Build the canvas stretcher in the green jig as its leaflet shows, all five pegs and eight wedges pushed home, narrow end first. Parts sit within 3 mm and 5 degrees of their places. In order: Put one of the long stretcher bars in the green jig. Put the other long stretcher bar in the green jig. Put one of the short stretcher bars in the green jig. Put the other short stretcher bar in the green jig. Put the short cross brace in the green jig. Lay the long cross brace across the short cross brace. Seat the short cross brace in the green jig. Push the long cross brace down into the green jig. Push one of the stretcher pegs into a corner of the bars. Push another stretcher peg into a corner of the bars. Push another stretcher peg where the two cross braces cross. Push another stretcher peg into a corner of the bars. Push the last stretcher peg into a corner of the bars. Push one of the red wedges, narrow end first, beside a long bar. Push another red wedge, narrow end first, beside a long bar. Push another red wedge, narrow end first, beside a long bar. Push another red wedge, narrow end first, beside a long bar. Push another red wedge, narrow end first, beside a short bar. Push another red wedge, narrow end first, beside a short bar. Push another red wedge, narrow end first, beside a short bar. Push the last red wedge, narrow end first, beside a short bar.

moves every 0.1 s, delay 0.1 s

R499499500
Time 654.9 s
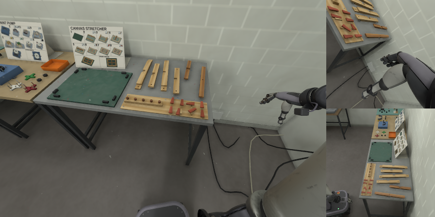C549 R603595331500600500486500599080t513490603i518589604m503589605r489590602e559513270 E492549

B502501501
B508503504
B517506508
B525509512
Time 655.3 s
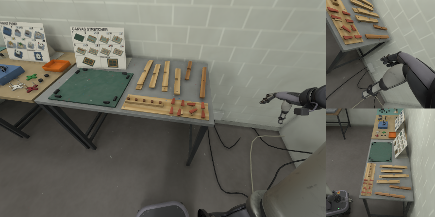C549 R603595331500600500486499599080t513490603i518589604m503589605r489590602e558513271 E492549

B532512516
R498500502 B539515520
B546518523
B551520526
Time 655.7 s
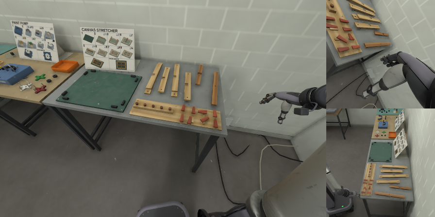C549 R603595331500600500486500599080t513490603i518589604m503589605r489590602e560513268 E492549

B556522528
B560523530
B562524531
B564525532
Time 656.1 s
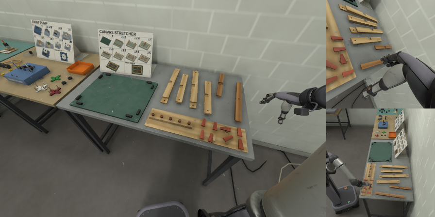C549 R603595331500600500486500599080t513490603i518589604m503589605r489590602e561513266 E492549

B565526533
B565526533
B563525532
B560524531
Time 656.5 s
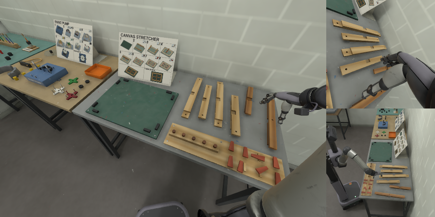C549 R603595331500600500486500599080t513490603i518589604m503589605r489590602e559513270 E492549

B557522529
B553520527
B548518524
B542516521
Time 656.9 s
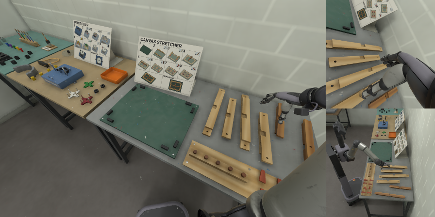C549 R603596330500600500486500599080t513490603i518589604m503589605r489590602e559513269 E492549

B535514517
B527511514
B519507510
B512504506
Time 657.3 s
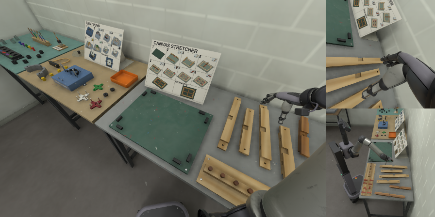C549 R604595330500600500486500599080t513490603i518589604m503589605r489590602e560513268 E492549

hold
hold
hold
hold
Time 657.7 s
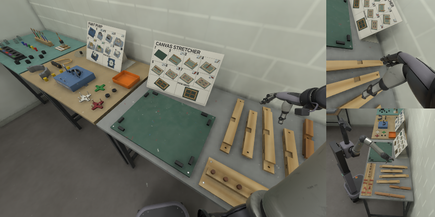C549 R603595331500600500486500599080t513490603i518589604m503589605r489590602e559513270 E492549

hold
R501502501499504499500t500501501i500499501m500498500r500498500e493501508
R504505501497510498500t500510501i500490501m500490500r500490500e485503517
R508510502494521497500t500511501i500488501m500488500r500488500e477507526
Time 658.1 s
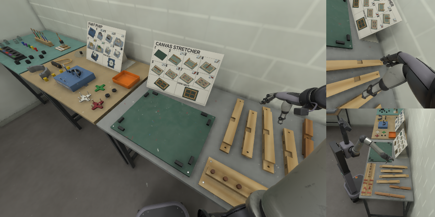C549 R604596331500600499489501599080t513493604i518586605m503586605r490587602e557513272 E492549

R513516503492532497500t500507501i500490500m500489500r500489500e472511534
R517521504491542497500t500505500i500497499m500495500r500495500
R521525504490549498500t500505500i500499500m500499500
R524527504491553499500t500517500i500493501m500496500
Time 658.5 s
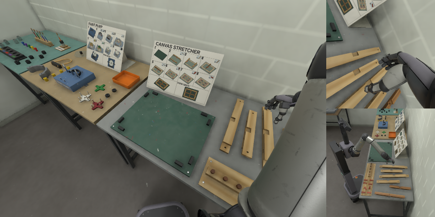C549 R608601331501600490523509597063t513501605i518576605m503576605r490577602e551516280 E492549

R525528504493555500500t500504500i500497500m500498500
R525528504496556500500t500497500i500501500m500499500
R525528504498556499500m500501500
R525528503500556498500
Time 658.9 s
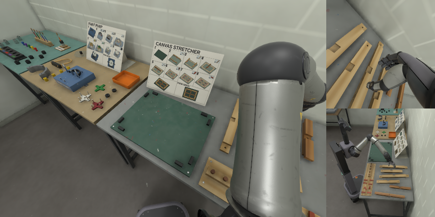C549 R617611332491598484578517560057t513505605i518575606m503575605r490577602e540534300 E492549

R525529502502557497500m500501500e491570534
R524529502504557494500e495573528
R523528502505556491500e500572521
R521526502504552489500e505568514
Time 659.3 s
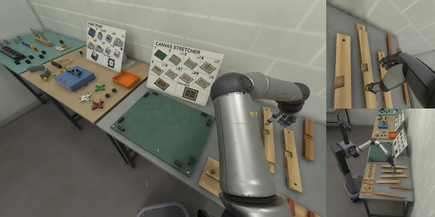C549 R625621334488599493599513504060t513503605i518576606m503575605r490577602e538556310 E492549

R519524501503547488500
R514518500502537489500
R510513500502526491500
R505506500501515494500
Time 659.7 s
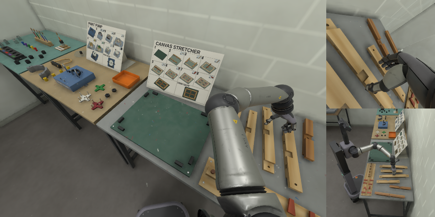C549 R630627334497600499593503464060t513503605i518576606m503576605r490577602e540570312 E492549

hold
hold
hold
hold
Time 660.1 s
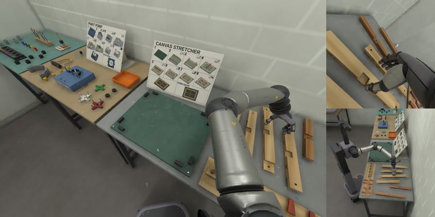C549 R632628335500600499590500456060t513503605i518576606m503576605r490577602e542574312 E492549

hold
hold
hold
R498498498
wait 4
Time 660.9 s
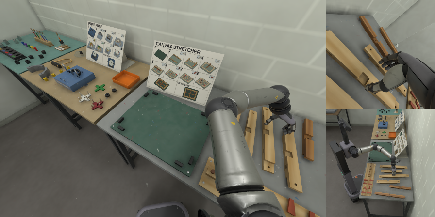C549 R631628334500600499590500456060t513503605i518576606m503576605r490577602e541574312 E492549

R500507499
R501517499
R501528499501501500500
R501535500
R501535500
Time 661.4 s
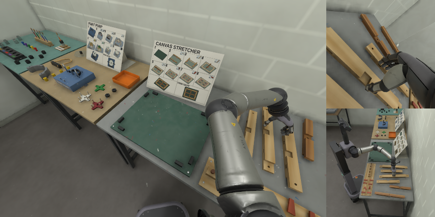C549 R632634334500600500589500455060t513503605i518576606m503576605r490577602e543578312 E492549

R500530500
R500522499e505516498
R499515499
R499509499
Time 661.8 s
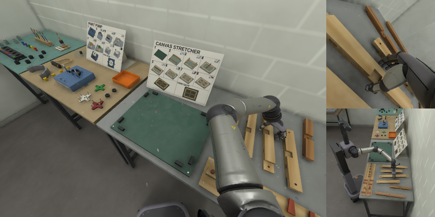C549 R632643335500600500589500455060t513503605i518576606m503576605r490577602e544582311 E492549

hold
hold
R499501499500500501500
Rt500505500i500497500m500498500
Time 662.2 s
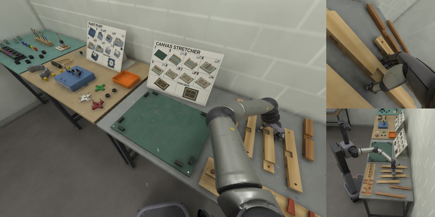C549 R632644335501600500589500455060t513503605i518576606m503576605r490577602e545584311 E492549

Rt500511500i500495500m500497500
Rt500513500i500493500m500496500
R499500499t500509500i500495500m500498500
R499499499t500502500i500499500
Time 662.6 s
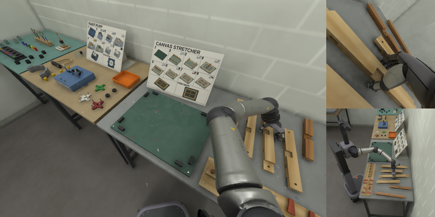C549 R632644335500600500589500455047t513512605i518571606m504572605r490577602e545583311 E492549

Rt500498500i500501500m500501500
Rt500496500i500503500m500502500
Rt500495500
Ri500503500
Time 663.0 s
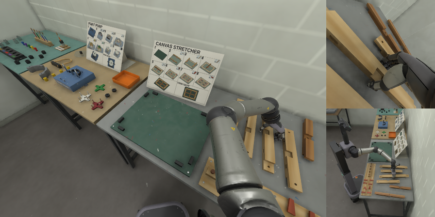C549 R632644335500600500589500455051t512509605i518572606m504574605r490577602e544583311 E492549

Rt500497500
Rt500495500i500503500m500501501
Rt500503500i500497500m500496501r500496500
Rt500503500i500496500m500495501r500495500
Rt500502500m500495500r500495500
Rt500503500i500496500m500495500r500495500
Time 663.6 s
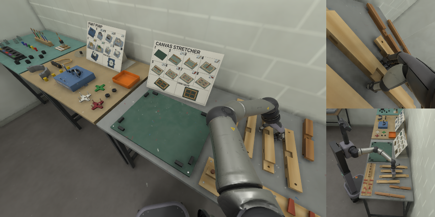C549 R632644334500600500589500455050t513508605i518571606m504572606r490573602e544583311 E492549

Ri500495500m500495500r500495500
Rm500495500r500495500
Rt500503500i500495500m500495500r500495500
Rt500503500i500495500m500494500r500495500
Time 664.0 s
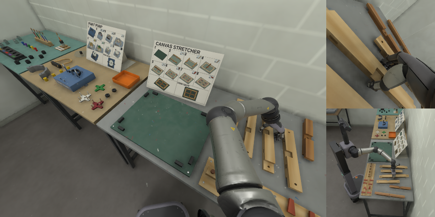C549 R632644334500600500589500455043t513510605i518566606m504567606r490567602e544583311 E492549

Rt500504500i500497500m500494500r500495500
R499499500t500504500i500501500m500495500r500495500
Rt500506499i500496499m500498499r500494500
Rt502522495i500487497m500494498r500497499
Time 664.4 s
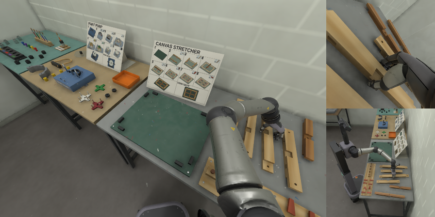C549 R632644334500600500589500455038t513512605i518563606m504562606r490562602e544583311 E492549

Rt503536487i499479494m500490496r500494499
R500499499t504540484i499478493m500489496r500493498
Rt504540484i499476493m500487496r501494498
Rt503539484i500476492r501493498
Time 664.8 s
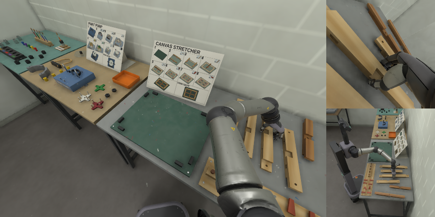C549 R632644335500600500589500455034t514515604i517561605m503561605r489561602e544583311 E492549

Rr501494499
R499498499
R499495499
R499490499
R499481499
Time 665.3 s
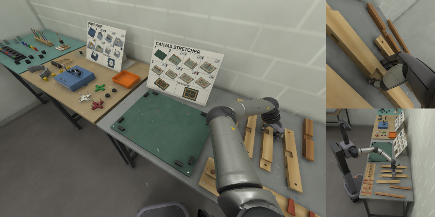C549 R632644334500600500589501455033t514515605i518561605m503561605r490561602e544583311 E492549

R499474499
R499466499
R499462499
R500463499
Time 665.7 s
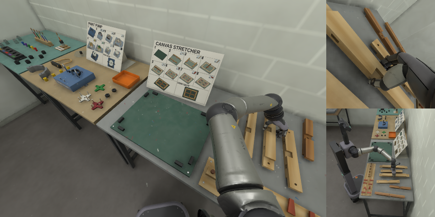C549 R632636334500600500589500455033t514515605i518561605m503561605r490561602e543577312 E492549

R500469499t501539484e498486501
R499479499e499492501
Re499497500
hold
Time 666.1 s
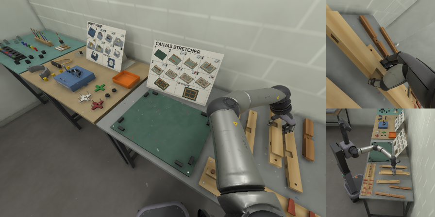C549 R632628334500600500589501455033t514515605i518561605m503561605r490561602e543574312 E492549

hold
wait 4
R499499498
Rt500539484m501487496r500493498
hold
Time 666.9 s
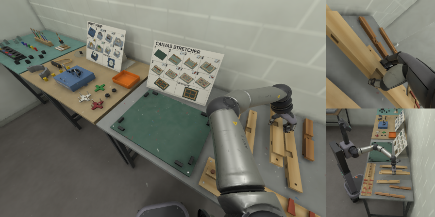C549 R632627334500600500589500455033t513515605i518561605m503561605r489561602e542573312 E492549

R499498499
Re520441491
Re541411479
Re545415475
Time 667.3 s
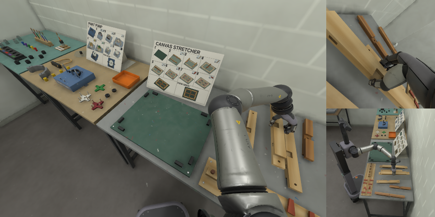C549 R633628332500600499588500453033t512515605i518561605m504561605r489561602e543572312 E492549

Re542438473
Re535457475
Re530473480
R496497502500497498500
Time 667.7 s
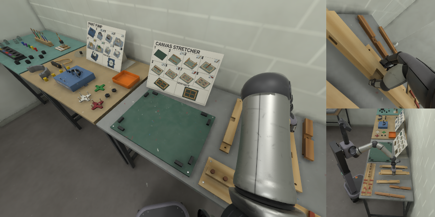C549 R632627334499600500589501454033t512515605i518561605m504561605r489561602e558547303 E492549

R494498498499497496500e503490494
R487499495497494492500
R479498491495490488500
R471498487495484486500
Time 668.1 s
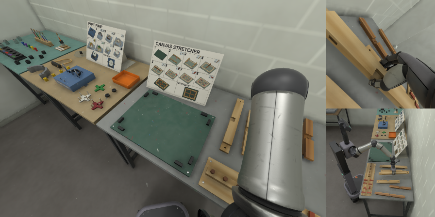C549 R629627333506600498591493460033t512515605i518561605m504561605r489561602e554543303 E492549

R465498483495479485500
R463498481496475488500
R464498480498472491500
R465498481499471496500
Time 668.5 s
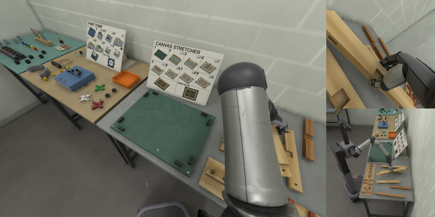C549 R619627328522598497596478485033t512515605i518561605m504561605r489561602e534543305 E492549

R467499484500470501500
R468498488499470505500
R468499491499470508500
R468498496498471510500
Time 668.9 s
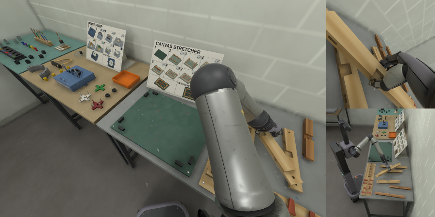C549 R609627324519598503597481517033t512515605i518561605m504561605r489561602e522541303 E492549

R467499499497471512500t503540484r501493498e502477487
R464498505495472513500e509471484
R461499509494472513500e517467481
R456499515493472513500
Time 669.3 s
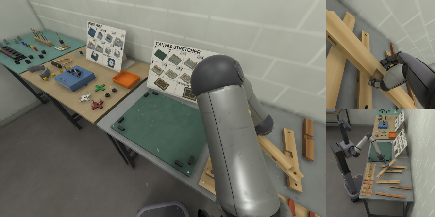C549 R599627325506600503590493543033t512515605i518561605m504561605r490561602e523536300 E492549

R451499520492473513500
R443499529491473511500
R435498536492474510500
R430496544494477507500
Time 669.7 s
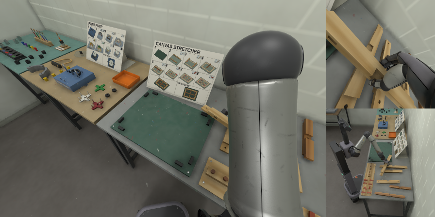C549 R583628331493600493573510568033t512515605i518561605m504561605r490561602e532524292 E492549

R427495548496480505500
R426495550498484502500
R426496550500487501500e504512513
R426497549502490500500e486516519
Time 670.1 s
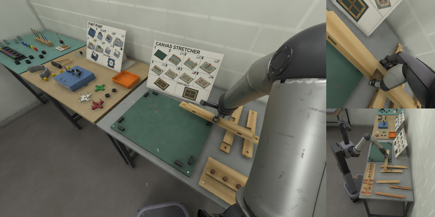C549 R558627348491599486555516582033t512515605i518561605m504561605r490561602e545521288 E492549

R427498549504493499500e475519522
R428499549505495498500
R428499549507496497500t504540483r500494499
R431499546508497496500
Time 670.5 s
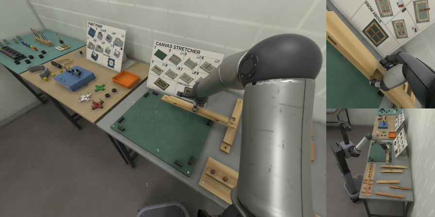C549 R536627365494599490549511586033t512515605i518561605m504561605r490561602e536528295 E492549

R437500542508498496500
R449506533507499497500
R463513524506500498500
R477519514
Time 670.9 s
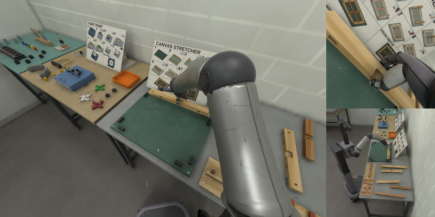C549 R519629377498600497548503587033t512515605i518561605m504561605r489562602e524536300 E492549

R488521507
R495516502
Re497507503
hold
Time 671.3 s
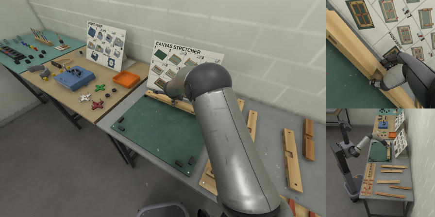C549 R516634379499600499549501587033t512515605i518561605m504561605r489562602e520542302 E492549

hold
hold
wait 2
R501503500501502499500
R502507500501504499500
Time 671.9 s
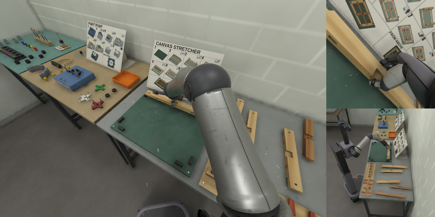C549 R516635379499600500549501587033t512515605i518561605m504561605r489562602e520542303 E492549

R502511500
R501512500500502499500
R501511500
R501509500
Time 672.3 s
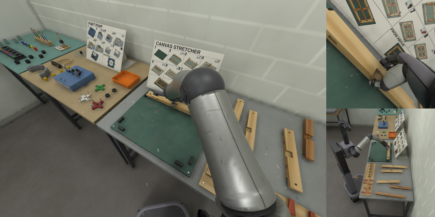C549 R517639379500600500552500586033t512515605i518561605m504561605r489562602e519545304 E492549

R501506502
R502503503t504539484r501493498
R502501503
R502500502
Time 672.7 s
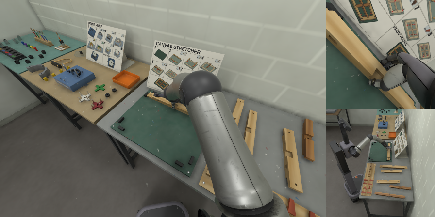C549 R517641380500600500552500586033t513515605i518561605m504561605r490561602e519547304 E492549

R501500501
hold
hold
hold
R500500500t501522495i499488497m500494498r500497499
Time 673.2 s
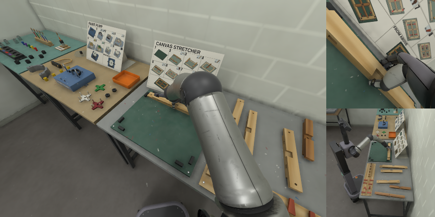C549 R518641381500600500552500586034t513514605i518560605m504561605r490561602e519548305 E492549

Rt500501500i500501500m500500501r500501500
Rt500499500i500502500m500502500r500502500
Rt500498500i500503500m500503500r500503500
Rt500498499i500504500m500504499r500504500
Rt500494499i500508500m500508500r500508500
Rt500491499i500510500m500512500r500510500
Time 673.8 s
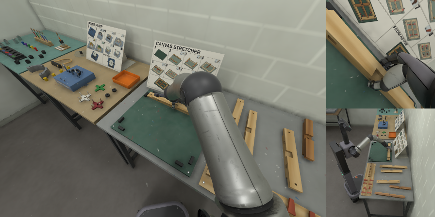C549 R518641381500600500552500586040t513510605i518563605m504563605r490564602e519548305 E492549

Rt500494500i500510500m500508500r500507500
Rt500499500i500505500
Ri500501500m500502500
R499496499t500502500i500499500
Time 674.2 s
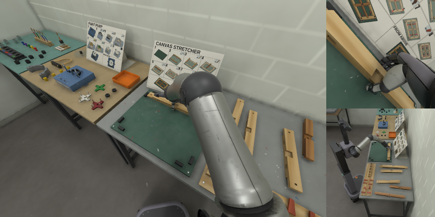C549 R518641381500600500552500586057t513504604i518574605m504573605r490573602e519548305 E492549

R499491499
R499482499m499500500
R500472499m500499500e509482494
R500467498e511479493
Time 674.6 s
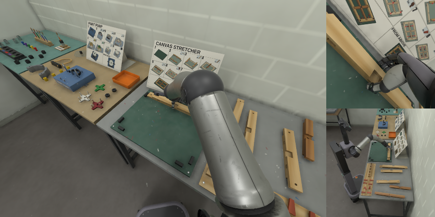C549 R518637381500600500551500586056t513505604i518573605m503574605r490573602e520545304 E492549

R500468498e511480493
R499475499
R500484499
R499492499
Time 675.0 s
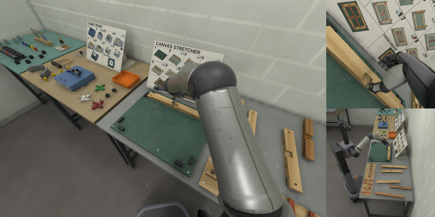C549 R518629381500600500552500586055t513505604i518573605m504573605r490573602e523540302 E492549

hold
hold
hold
R505499496499497501500
R512499492497492502500
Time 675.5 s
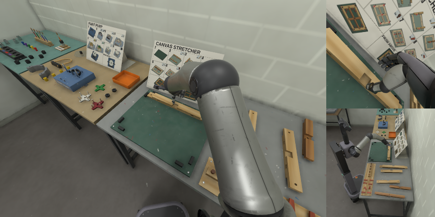C549 R518628380500600500551501586055t513505604i518573605m504573605r490573602e524539302 E492549

R526499484493483502500
R541499476489473502500
R556499468488464500500
R566499464490458498500
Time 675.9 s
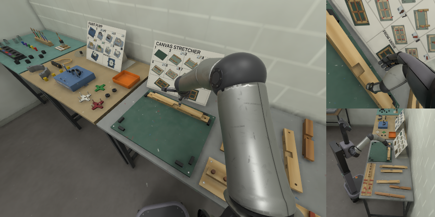C549 R527628375499600491534509594055t513505604i518573605m504573605r490573602e533536301 E492549

R572499462495454496500e606501470
R574499463499453495500e612515459
R577500465503453496500
R578500468506454498500
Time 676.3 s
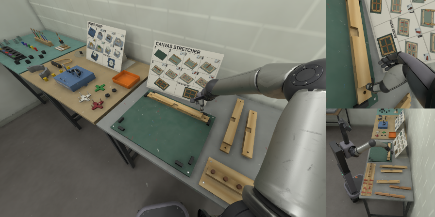C549 R553628363510599488480514597055t513505604i518573605m504573605r490573602e574536289 E492549

R577501472507456501500
R575502475506457504500
R573502479504459507500
R571502482501461509500
